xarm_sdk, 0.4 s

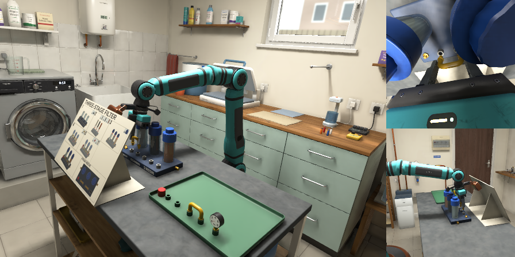R 639 337 960, 12 10 -99, -63 77 0, 60. Base. Camera 528 1410 1378, -13 -94 -31, -99 11 7
arm.set_servo_cartesian([638.8, 336.7, 960.0, 179.7, 8.8, -140.8])
arm.set_gripper_position(463)
base.move(0.0, 0.0, 0.0)

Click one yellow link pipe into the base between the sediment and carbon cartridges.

arm.set_servo_cartesian([644.4, 335.3, 948.0, 180.1, 8.1, -140.8])
arm.set_gripper_position(388)
base.move(0.1, 0.0, 0.0)
